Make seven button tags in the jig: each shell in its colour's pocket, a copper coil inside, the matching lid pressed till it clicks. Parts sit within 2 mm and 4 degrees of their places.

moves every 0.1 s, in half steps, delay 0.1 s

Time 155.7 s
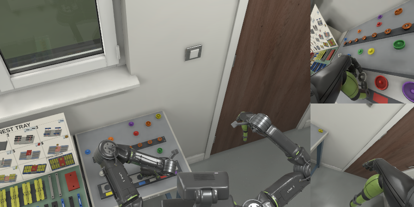C552 R608844480500600500492500600096t515488623i521606624m504606625r487607622l472604602e667834421 L500901451498600501586502449016t517478607i518438608m507456567r490459560l479459554e454822435

hold
hold
Lt499499500i500503499
Lt499500500i500501500
L498498498500502500500t500502500i500498500
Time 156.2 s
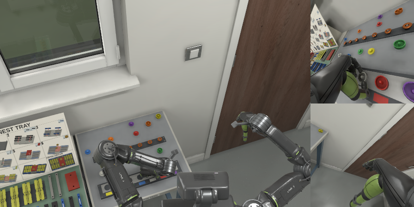C552 R608844480500600500492500600096t515488623i521606624m504606625r487607622l472604602e667834421 L500901451498600501586502449016t517478607i518438608m507456567r490459560l479459554e454822435

L498496498t499504500i500496500
L498488498500502500500t498509503i498486499m500500502r500500502l500501501
L496478499500506500500i498487499m500500504r500501504l500501503
L490476500502518500500t500501499i499492499m500500505r500501505l500502503
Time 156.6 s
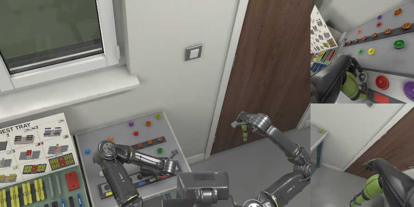C552 R608844480500600500492500600096t515488623i521606624m504606625r487607622l472604602e667834421 L500900451498600501585502448024t516483608i517432608m507456567r490459560l479460554e454822435

L479478502502530500500t501495497m500500505l501501503
L471482503500534500500r500500502l500500502e448482458
L465486504500536500500r500500502e442486449
L464490506500538500500l500500501e435492442
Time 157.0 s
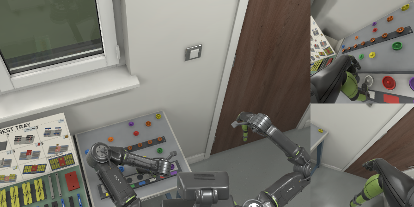C552 R608844480500600500492500600096t515488623i521606624m504606625r487607622l472604602e667834421 L496895452498600502574503433027t516483607i516424608m507456573r490460565l479461558e446818428

L464494506500538498500m500500501
L464496506500538498500l501500501
L463496504500538500500e436528426
L463496504500538500500e433540417
